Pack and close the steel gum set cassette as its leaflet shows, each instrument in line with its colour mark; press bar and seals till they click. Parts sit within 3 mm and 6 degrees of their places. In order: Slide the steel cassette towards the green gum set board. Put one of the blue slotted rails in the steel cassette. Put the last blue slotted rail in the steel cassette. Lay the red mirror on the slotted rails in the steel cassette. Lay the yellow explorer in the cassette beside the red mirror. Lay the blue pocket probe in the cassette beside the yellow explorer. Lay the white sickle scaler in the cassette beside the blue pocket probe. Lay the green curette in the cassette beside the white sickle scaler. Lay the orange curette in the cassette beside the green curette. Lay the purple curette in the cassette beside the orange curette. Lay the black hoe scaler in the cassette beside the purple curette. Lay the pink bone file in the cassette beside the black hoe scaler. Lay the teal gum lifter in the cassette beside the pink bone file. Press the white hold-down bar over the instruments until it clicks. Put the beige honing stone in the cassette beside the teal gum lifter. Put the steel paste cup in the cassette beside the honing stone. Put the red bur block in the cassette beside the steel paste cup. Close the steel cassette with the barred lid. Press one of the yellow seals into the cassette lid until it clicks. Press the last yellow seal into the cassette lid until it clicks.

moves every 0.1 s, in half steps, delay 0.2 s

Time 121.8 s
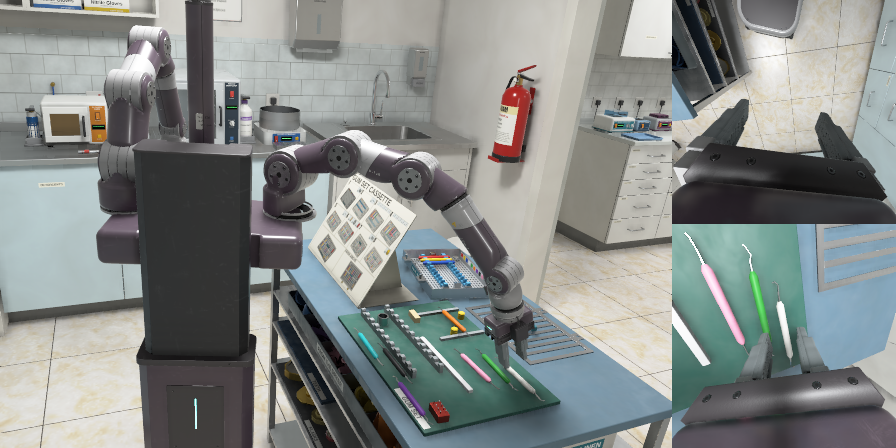C521 R614682518528595512589469535018e550582536 L392647646500600500400500493094e390530609

R508532504
R507528503
R507520503
R504512502
hold
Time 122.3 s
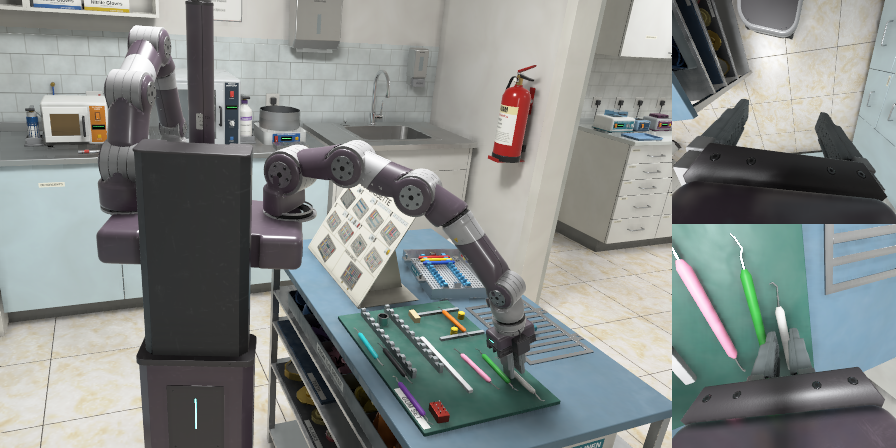C521 R616689519528595512589470535018e552590536 L392647646500600500400500493094e390530609

R498500501499500498500
hold
hold
hold
R498500501500500500483
hold
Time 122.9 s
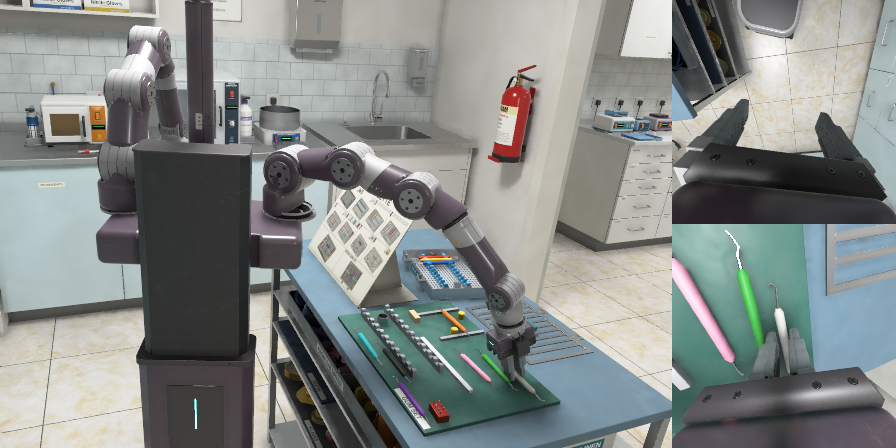C521 R617690519529595511589469535018e552591537 L392647646500600500400500493094e390530609

hold
R497500499
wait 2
R497484499
R498466501
R498438508498494501500
